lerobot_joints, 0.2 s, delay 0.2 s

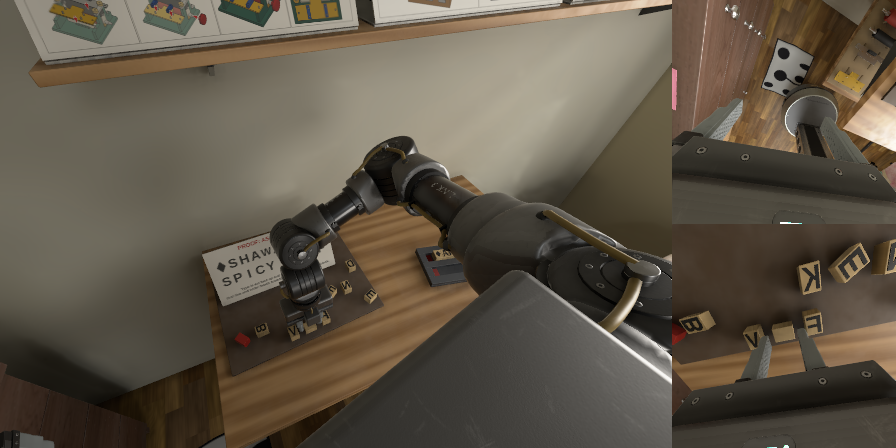R joints 73 24 -110 107 -68 -23 1, 407 -168 49, 0 0 -100, -17 -99 0, 38. L joints -59 141 26 128 -42 -5 163, 399 345 204, 0 0 -100, 0 -100 0, 110. Torso joints 848. Base. Head -35 47. Camera 115 -45 744, 56 -39 -73, -57 -82 0
{"right_j1.pos": 73.0, "right_j2.pos": 24.0, "right_j3.pos": -109.9, "right_j4.pos": 107.2, "right_j5.pos": -68.3, "right_j6.pos": -22.7, "right_j7.pos": 1.3, "right_grip.pos": 34, "left_j1.pos": -59.2, "left_j2.pos": 140.5, "left_j3.pos": 25.8, "left_j4.pos": 128.1, "left_j5.pos": -42.0, "left_j6.pos": -4.5, "left_j7.pos": 162.9, "left_grip.pos": 100, "t1.pos": 848.5, "forward.pos": 0.0, "left.pos": 0.0, "turn_left.pos": 0.0, "pan.pos": -34.9, "tilt.pos": 47.1}

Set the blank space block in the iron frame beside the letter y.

{"right_j1.pos": 71.1, "right_j2.pos": 23.6, "right_j3.pos": -110.4, "right_j4.pos": 104.6, "right_j5.pos": -66.6, "right_j6.pos": -23.7, "right_j7.pos": -1.4, "right_grip.pos": 34, "left_j1.pos": -59.2, "left_j2.pos": 140.5, "left_j3.pos": 25.8, "left_j4.pos": 128.1, "left_j5.pos": -42.0, "left_j6.pos": -4.5, "left_j7.pos": 162.9, "left_grip.pos": 100, "t1.pos": 848.5, "forward.pos": 0.0, "left.pos": -0.1, "turn_left.pos": 0.0, "pan.pos": -34.9, "tilt.pos": 47.2}
